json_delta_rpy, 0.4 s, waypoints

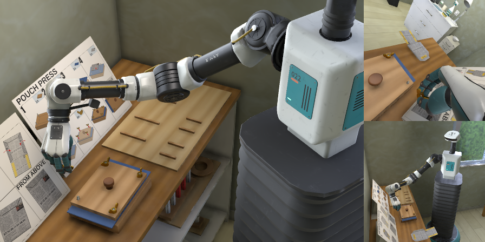R 495 -453 927, -1 0 -100, 61 80 -1, 7, tips 15 34 124, 24 56 125, 6 55 125, -10 43 56, -22 42 51. Base. Camera 819 659 2001, -42 -65 -63, -83 55 -1

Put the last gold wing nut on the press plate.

{"arm": {"position": {"x": 4.5, "y": -3.8, "z": -4.1}, "rotation": {"roll": 0.4, "pitch": 0.2, "yaw": -0.1}, "grip": 0.00, "thumb": {"thumb_x": 0.4, "thumb_y": 12.1, "thumb_z": -3.9}, "index": {"index_x": -1.6, "index_y": -6.9, "index_z": -2.7}, "middle": {"middle_x": 0.3, "middle_y": -5.3, "middle_z": -2.7}, "ring": {"ring_x": -0.1, "ring_y": 0.2, "ring_z": -0.2}, "little": {"little_x": 0.4, "little_y": 0.0, "little_z": 0.0}}, "base": {"forward": -0.1, "left": 0.0, "turn_left": 0.0}}
